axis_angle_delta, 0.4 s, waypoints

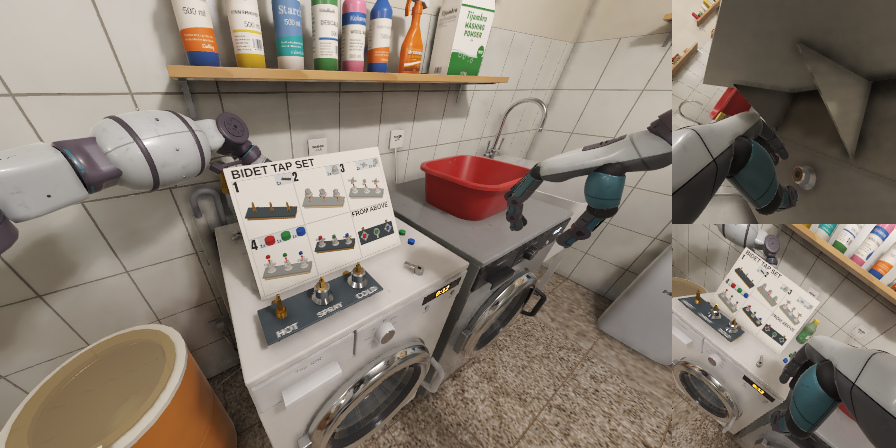R 548 -418 201, -1 1 -100, 87 50 0, 47, tips 21 24 153, 30 91 155, 6 92 155. L 911 64 89, 23 -4 -97, 21 98 1, 46, tips 21 -25 153, 30 -91 155, 5 -91 154. Base. Head -8 31. Camera 264 -13 413, 85 -11 -52, -13 -99 0

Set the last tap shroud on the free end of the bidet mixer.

right position: 0.0 0.0 0.0; rotation: 0.73 -0.67 0.09 0.1; gripper: 4.6; thumb: 0.0 0.0 0.0
left position: 0.0 -1.5 -1.9; rotation: -0.04 -0.06 -1.00 1.9; gripper: 4.6; thumb: 0.0 0.0 0.0; index: 0.0 0.0 0.0; middle: 0.0 0.0 0.0
base: 0.0 0.0 0.0
head: -0.1 -0.1
